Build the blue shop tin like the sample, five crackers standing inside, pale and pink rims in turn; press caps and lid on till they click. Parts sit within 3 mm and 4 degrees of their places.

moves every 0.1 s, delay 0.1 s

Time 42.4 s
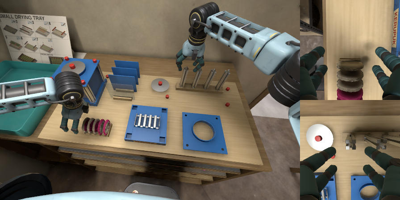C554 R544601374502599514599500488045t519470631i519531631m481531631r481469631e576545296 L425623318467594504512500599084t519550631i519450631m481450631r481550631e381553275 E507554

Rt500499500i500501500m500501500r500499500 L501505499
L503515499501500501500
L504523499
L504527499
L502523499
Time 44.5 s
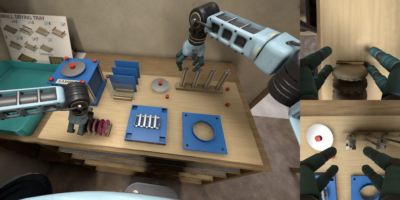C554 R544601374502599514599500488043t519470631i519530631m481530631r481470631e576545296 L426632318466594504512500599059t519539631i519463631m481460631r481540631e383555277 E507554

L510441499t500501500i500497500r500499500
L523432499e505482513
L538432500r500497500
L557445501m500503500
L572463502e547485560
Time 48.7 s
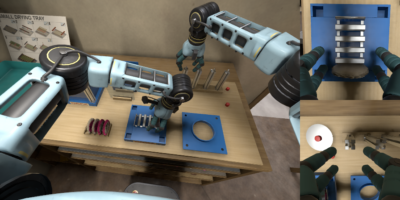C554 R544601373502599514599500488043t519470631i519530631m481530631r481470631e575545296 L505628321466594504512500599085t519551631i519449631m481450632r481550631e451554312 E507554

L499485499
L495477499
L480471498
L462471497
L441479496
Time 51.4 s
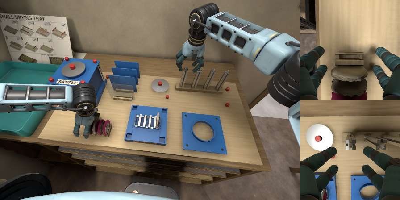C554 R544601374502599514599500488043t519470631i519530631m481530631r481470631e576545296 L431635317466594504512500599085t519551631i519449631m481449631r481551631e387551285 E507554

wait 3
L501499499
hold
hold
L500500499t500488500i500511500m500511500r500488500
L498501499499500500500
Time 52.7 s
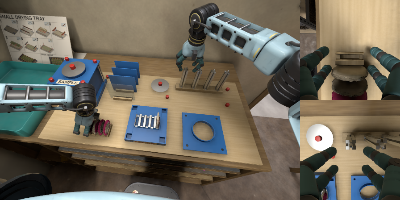C554 R544601374502599514599500488043t519470631i519530631m481530631r481470631e576545296 L431635317466594504512500599065t519540631i519459631m481458631r481540631e387551285 E507554

L501497499t500495500i500506500m500508500r500492500
L501488499t500501500i500500499m500502500r500499500
L501475499t500502500i500498500m500502500
L503456499m500503500
L508440499m500503499
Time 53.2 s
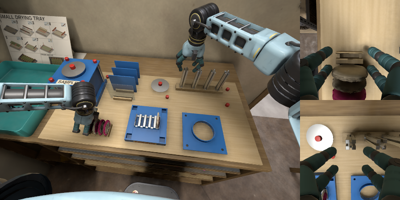C554 R544601373502599514599500488043t519470631i519530631m481530631r481470631e576545296 L432632317466594504512500599059t519538631i519462631m481459631r481540631e387551284 E507554

L521431500r500498500e506477507
L537431502m500504499
L556444504r500497500
L572461505m500504500
L582482506r500496500e566482556
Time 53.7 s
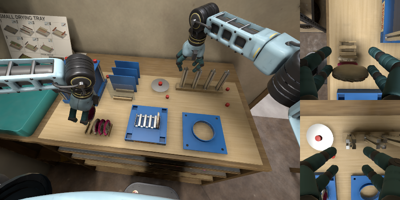C554 R544601374502599514599500488043t519470631i519530631m481530631r481470631e576545296 L441607318466594504512500599061t519539631i519461631m481460631r481541631e390542288 E507554

L587497505
L589508505
L588514504r500495500
L580522504m500505501
L569530503
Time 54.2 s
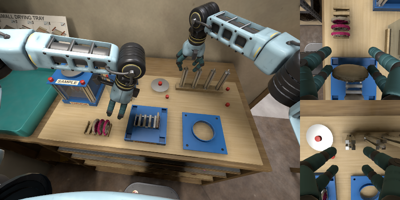C554 R544601373502599514599500488043t519470631i519530631m481530631r481470631e576545296 L474604321465594503512501599061t519539631i519461631m481460631r481541631e419538308 E507554

L548535501r500495500
L528534500m500505500r500494500
L511524499
L503513499
hold
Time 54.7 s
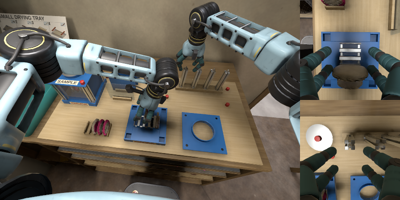C554 R544601373502599514599500488043t519470631i519530631m481530631r481470631e575545296 L493616322465594503512501599061t519539631i519461631m481460632r481540631e438545313 E507554

Lm500506499r500494499
Lr500493499
hold
L500500499
L501504499
L501512499
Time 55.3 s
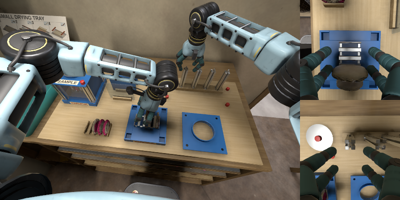C554 R544601373502599514599500488043t519470631i519530631m481530631r481470631e575545296 L493617322466594504512500599061t519539631i519461631m481460631r481539631e438545313 E507554

L502518498m500507500
L501521498500501500500r500493500
L501521498
L500521499m500508500
L500517499
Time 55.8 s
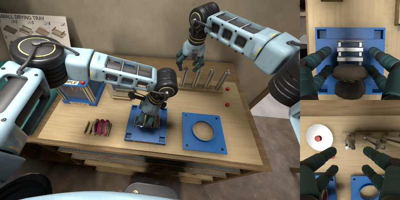C554 R544601373502599514599500488043t519470631i519530631m481530631r481470631e575545296 L494625322466594504512501599061t519539631i519461631m481460631r481539631e440549313 E507554

L500510499
hold
hold
Lm500508499
hold
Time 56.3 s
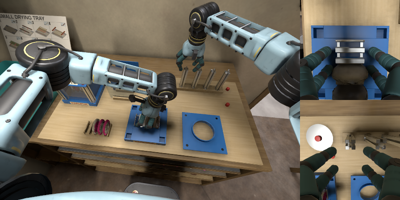C554 R544601373502599514599500488043t519470631i519530631m481530631r481470631e576545296 L494628322466594504512500599061t519539631i519461631m481460631r481540631e441551313 E507554

Lt500506500i500494500m500502500r500498501
Lt500512500i500488500m500494501r500506501
Lt500511500m500492501r500508501
Lm500491501r500509501
Lm500493500r500507500
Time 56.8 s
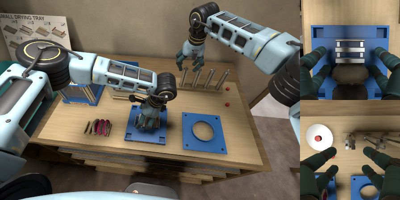C554 R544601373502599514599500488043t519470631i519530631m481530631r481470631e575545296 L494628322466594504512500599082t519550631i519451631m481455632r481545632e441551313 E507554

Lr500504499
Lm500498499
L499498499
L499494499
L499486499m500499500
L496477498
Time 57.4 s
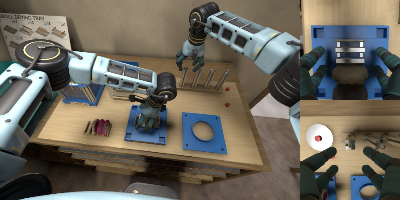C554 R544601373502599514599500488043t519470631i519530631m481530631r481470631e575545296 L494628322466594504513500599085t519551631i519450631m481450631r481551631e440551313 E507554

L483471497
L465470496
L445479494e445481490
L430488492500499500500
L421496491
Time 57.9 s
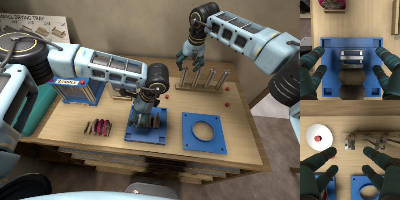C554 R544601373502599514599500488043t519470631i519530631m481530631r481470631e575545296 L485618321467594504513500599085t519551631i519450631m481449631r481551631e430545312 E507554

L419500490
L418503489
L421507490500500501500
L431518490
L444528492
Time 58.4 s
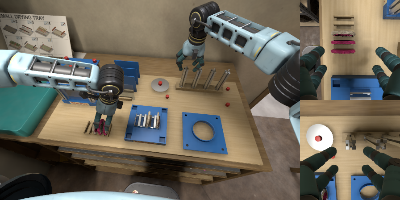C554 R544600373502599514599500488043t519470631i519530631m481530631r481470631e576544296 L454618318467594504512500599085t519551631i519450631m481449631r481551631e401543298 E507554

L462534494e479511479
L477534496
L490530498
L496523498
L499514498
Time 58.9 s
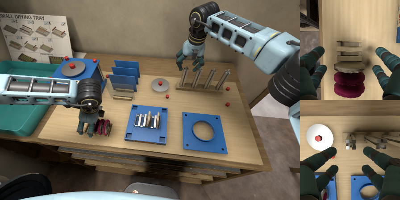C554 R544600374502599514599500488043t519470631i519530631m481530631r481470631e576545296 L438630317467594504512500599085t519551631i519449631m481449631r481551631e391547289 E507554

L500507498
hold
hold
hold
L502489499
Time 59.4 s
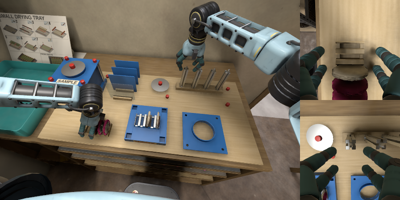C554 R544600374502599514599500488043t519470631i519530631m481530631r481470631e576545296 L437634316466594504512500599085t519551631i519449631m481449631r481551631e391549290 E507554

L505479499
L515466501
L529460502500500501500
L548463504500500503500
L564471505e555486545
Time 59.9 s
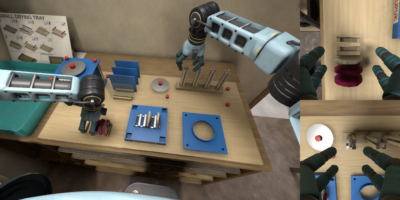C554 R544600374502599514599500488043t519470631i519530631m481530631r481470631e576545296 L443624317466594505512499599085t519551631i519449631m481449631r481551631e392546291 E507554

L575480506500500504500e570489549
L579484506500500503500
L580486506501500503500
L579487505501500503500
L575490505
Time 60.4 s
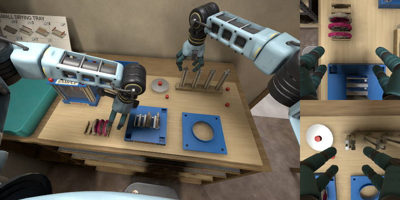C554 R544601373502599514599500488043t519470631i519530631m481530631r481470631e575545296 L472616320461592505512500599085t519551631i519449631m481449631r481551631e418542308 E507554

L567494504500500502500
L549503503
L531511502
L514513501501501500500
hold
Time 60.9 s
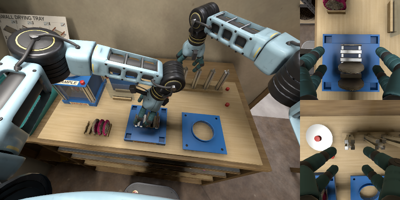C554 R544601373502599514599500488043t519470631i519530631m481530631r481470631e575545296 L493616322458591504512501599085t519551631i519449631m481449631r481551631e442545313 E507554

hold
hold
L500500499
hold
L500505499
L500515499
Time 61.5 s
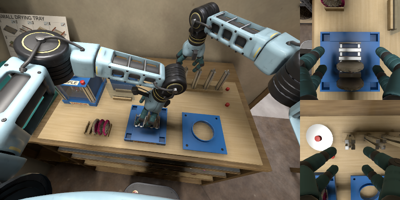C554 R544601373502599514599500488043t519470631i519530631m481530631r481470631e575545296 L494617322458591505512500599085t519551631i519449631m481449631r481551631e444546313 E507554

L500524499500499499500
L501529499
L500524499
L500515499500500500500
hold
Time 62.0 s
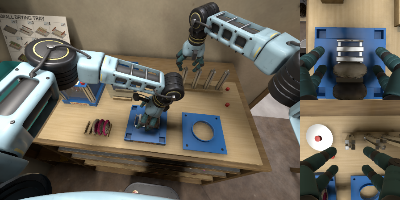C554 R544601373502599514599500488043t519470631i519530631m481530631r481470631e575545296 L495627322458591505512500599085t519551631i519449631m481449631r481551631e446550313 E507554

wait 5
L499500499
hold
hold
L499500499t500488500i500511500m500511500r500489500
L499501499
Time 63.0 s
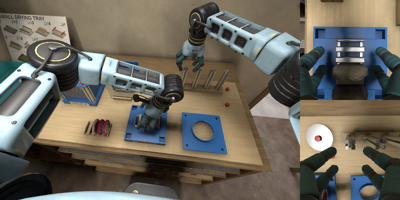C554 R544601373502599514599500488043t519470631i519530631m481530631r481470631e575545296 L495628322458591505512500599084t519550631i519450631m481449631r481550631e446551313 E507554

Lt500495500i500504500m500505500r500496500
L499500499501500500500t500497500i500506500m500506500r500494500
Li500503500m500504500r500497500
Lt500497500i500504500r500496500
Lt500496500i500505500m500506500r500494500
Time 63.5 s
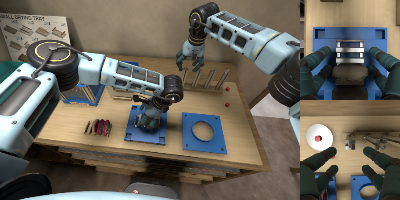C554 R544601373502599514599500488043t519470631i519530631m481530631r481470631e575545296 L494628322458591505512500599063t519540631i519460631m481459631r481541631e446551313 E507554

L499499499t500495499i500506499m500507499r500492499
L499492499t500501500i500499500m500502500r500498500
L499485499500500499500
L498482499499500494500m500502500
L496484499498500489500m500503500
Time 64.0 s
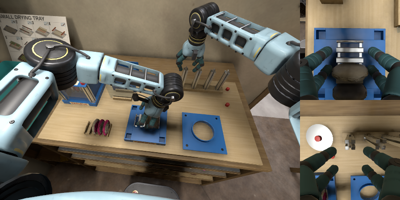C554 R544601373502599514599500488043t519470631i519530631m481530631r481470631e575545296 L494625322460591505512499599061t519539631i519462631m481459631r481541631e444549313 E507554

L495489499498500486500
L494494499498500487500m500504500r500497500
L496498499499500491500
Lm500504499r500496499
Lm500504499
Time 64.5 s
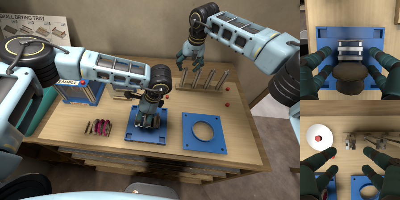C554 R544601373502599514599500488043t519470631i519530631m481530631r481470631e576545296 L493622322474596503512500599061t519539631i519461631m481459631r481541631e435548313 E507554

Lm500505499
hold
Lm500505500r500495500
hold
L500503499
L501508499r500494500
L501514499m500505500
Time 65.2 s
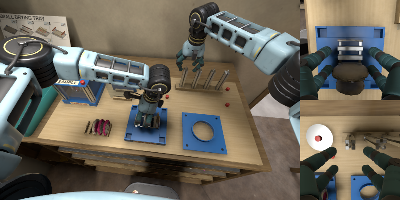C554 R544601373502599514599500488043t519470631i519530631m481530631r481470631e576545296 L493622322474597503512500599061t519539631i519461631m481460631r481540631e434548313 E507554

L501518499
L500516499m500506501
L500511499r500494501
hold
Lm500507500r500493500
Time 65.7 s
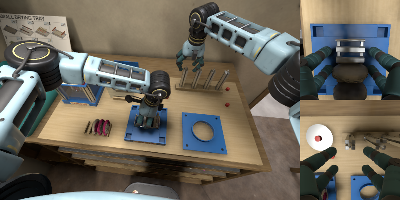C554 R544601373502599514599500488043t519470631i519530631m481530631r481470631e575545296 L493628322474597503512500599061t519539631i519461631m481460631r481540631e435551313 E507554

hold
hold
Lt500512500i500488500m500494501r500506501
Lm500492500r500509500
Lm500490500r500510500
Lm500493499
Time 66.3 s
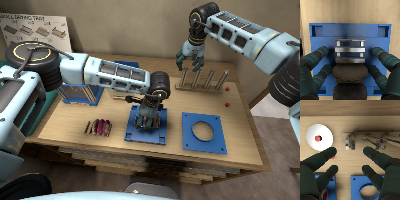C554 R544601373502599514599500488043t519470631i519530631m481530631r481470631e576545296 L493629322474597503512500599078t519548632i519453632m481456632r481544632e435552313 E507554

Lr500504499
hold
L500498499
L500496499
L499490499
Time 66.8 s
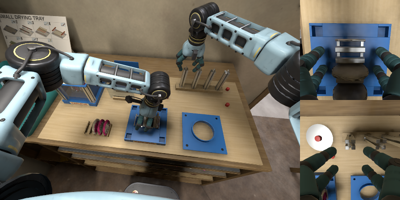C554 R544601373502599514599500488043t519470631i519530631m481530631r481470631e576545296 L493629322474597503512500599085t519551631i519449632m481449631r481551631e435552313 E507554

L499482499
Re497501500 L490474498e489483499
L475469496500501501500
L455473494500501502500
L438483493500500503500
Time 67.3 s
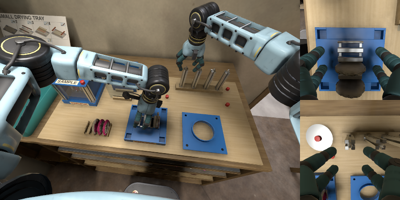C554 R544601373502599514599500488043t519470631i519530631m481530631r481470631e575544296 L491621322474597504512499599085t519551631i519449632m481449631r481551631e432546312 E507554

L426492492500500504500
L420498491500500504500
L418501490500500505500
L419504489
L426512490500499504500e446505457
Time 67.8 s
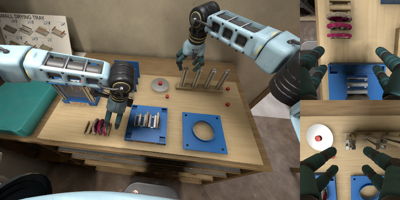C554 R544600373502599514599500488043t519470631i519530631m481530631r481470631e576544296 L463617319471596504513499599085t519551631i519449632m481449631r481551631e407543303 E507554

L438523491500499504500e460510464
L454531493e476510476
L471535495500500503500
L484532497
L493527498
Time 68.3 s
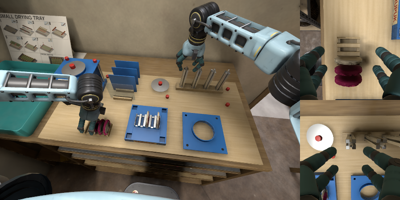C554 R544601374502599514599500488043t519470631i519530631m481530631r481470631e576544296 L439628317467594504512500599085t519551631i519449632m481449631r481551631e391548289 E507554

L497519498
hold
hold
hold
hold
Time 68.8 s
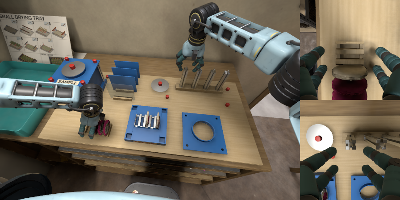C554 R544601373502599514599500488043t519470631i519530631m481530631r481470631e576544296 L437634316466594504512500599085t519551631i519449632m481449631r481551631e391549290 E507554

hold
hold
L502499499
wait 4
L501500499t500489500i500511500m500511500r500488500
L502501499
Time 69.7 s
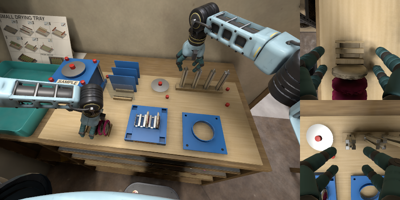C554 R544601374502599514599500488043t519470631i519530631m481530631r481470631e576544296 L437634316466594504512500599085t519551631i519449632m481449631r481551631e391549290 E507554

Lt500494500i500504500m500504500r500499500
Lt500497500i500505500m500506500r500493500
Lt500498500m500503500r500497500
Lt500497500m500504500r500494500
Lt500496500i500505500m500506500r500493500
